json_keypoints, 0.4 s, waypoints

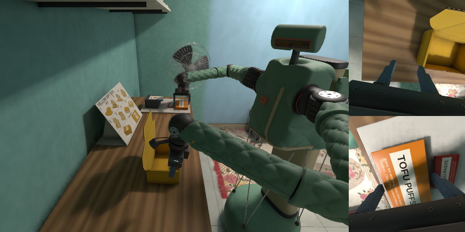R 424 -661 43, 0 0 -100, 94 -35 0, 110. L 771 236 171, 10 -22 -97, -34 -92 17, 50. Base. Camera 939 815 689, -26 -86 -44, -96 29 0
{"right": {"points": [424.3, -660.5, 162.5, 363.2, -638.5, 42.5, 485.1, -683.5, 42.6]}, "left": {"points": [759.1, 262.1, 287.7, 759.0, 203.6, 177.2, 783.1, 268.6, 165.2]}, "base": [0.0, 0.0, 0.000]}

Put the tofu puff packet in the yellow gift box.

{"right": {"points": [423.9, -660.6, 159.3, 366.6, -639.9, 39.2, 481.0, -682.2, 39.3]}, "left": {"points": [759.1, 262.3, 287.5, 759.0, 203.7, 177.0, 783.1, 268.7, 165.0]}}
